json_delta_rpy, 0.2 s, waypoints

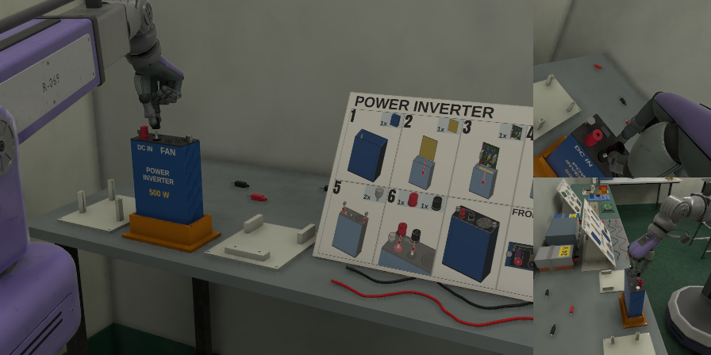R 753 5 239, 0 0 -100, 100 -10 0, 0, tips 15 38 122, 16 63 122, 7 32 71, -8 28 65, -17 31 56. Base. Camera -546 -453 535, 94 18 -29, 18 -98 -2

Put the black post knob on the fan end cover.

{"arm": {"position": {"x": 0.0, "y": -0.4, "z": -3.6}, "thumb": {"thumb_x": 1.6, "thumb_y": 12.2, "thumb_z": -4.4}, "index": {"index_x": 1.2, "index_y": -9.5, "index_z": -1.9}, "middle": {"middle_x": -0.1, "middle_y": -0.3, "middle_z": 0.5}, "ring": {"ring_x": -0.2, "ring_y": 0.3, "ring_z": -1.2}, "little": {"little_x": 0.7, "little_y": 0.0, "little_z": 1.2}}}
